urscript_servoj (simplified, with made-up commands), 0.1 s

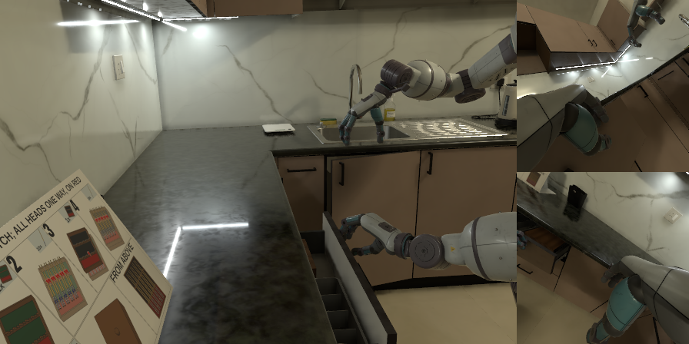R joints 15 61 -6 127 41 -72 36, 558 -381 955, 0 0 -100, 100 0 0, 100, tips 21 -2 153, 34 118 154, 9 118 154. L joints 44 35 -64 81 18 17 24, 692 5 741, 48 -57 -67, -43 52 -74, 26, tips 21 -35 153, 34 -81 155, 9 -82 155. Torso joints 527. Base. Camera 988 1116 1284, -3 -96 -28, -100 5 -4
right: servoj([0.2544, 1.0584, -0.0986, 2.2149, 0.7121, -1.2487, 0.6346])
right: rq_move(41)
right: set_thumb([0.021, -0.002, 0.153])
right: set_index([0.034, 0.118, 0.154])
right: set_middle([0.009, 0.118, 0.154])
left: servoj([0.7605, 0.6155, -1.1103, 1.4214, 0.3167, 0.3013, 0.4120])
left: rq_move(199)
left: set_thumb([0.021, -0.035, 0.153])
left: set_index([0.034, -0.081, 0.155])
left: set_middle([0.009, -0.082, 0.155])
set_torso([0.527])
set_base([0.000, 0.000, 0.0000])

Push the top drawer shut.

right: servoj([0.2517, 1.0586, -0.0963, 2.2149, 0.7137, -1.2459, 0.6345])
right: rq_move(42)
right: set_middle([0.009, 0.117, 0.154])
left: servoj([0.8571, 0.5738, -1.1687, 1.3004, 0.3142, 0.3381, 0.4762])
left: rq_move(198)
left: set_index([0.034, -0.082, 0.155])
left: set_middle([0.008, -0.083, 0.155])
set_base([0.000, 0.000, 0.0001])
